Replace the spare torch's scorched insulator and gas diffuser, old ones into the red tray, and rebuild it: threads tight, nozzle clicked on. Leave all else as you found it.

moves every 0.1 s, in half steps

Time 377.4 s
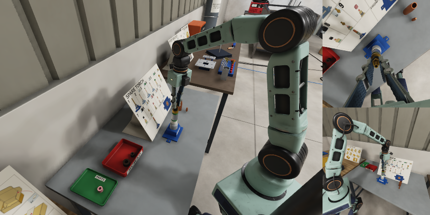C538 R522627416500600500577500564017e573522352

R500500500498610502500
R500500500498612500500
R500500498498612500500
R498500498498612502500
R498502498498612502500
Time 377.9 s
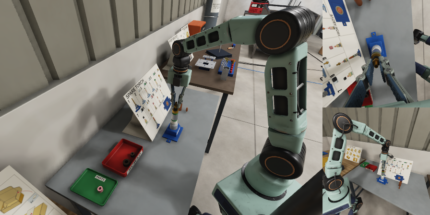C538 R522627416500600500590500456017e570522350

R498502498498612502500
R498502498498612502500
R498502498498612502500
R498502500498610500500
R498502500498612500500
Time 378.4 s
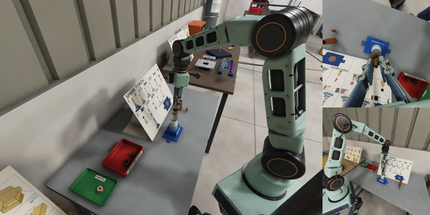C538 R522627416500600500508500400017e567523348

R498502500498612500500
R498502500498614502500
R498502500500612502500
R498502500498604500500e479504487
R498502500498564500500
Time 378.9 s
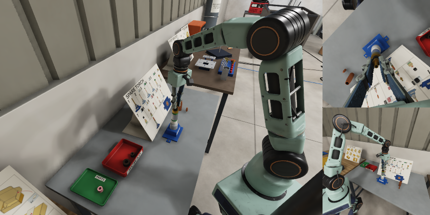C538 R522627416500600500425500434017e563524345

R498502500500524500512
hold
hold
hold
R502500500500492500500
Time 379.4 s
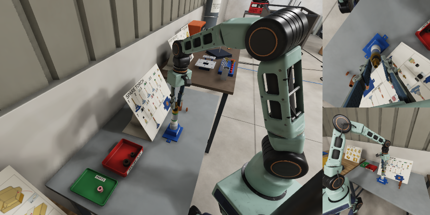C538 R522627416500600500419500442029e562524344

R500500500500454500500
R500500500500412500500
R500498500502392500500
R500498500502388500500
R500500500502388500500
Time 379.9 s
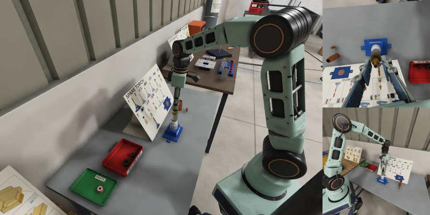C538 R522627416500600500490500401029e565523346

R500500500500386500500
R500500500500386500500
R500500500502390500500
R500500500502390500500
R500500500502388500500
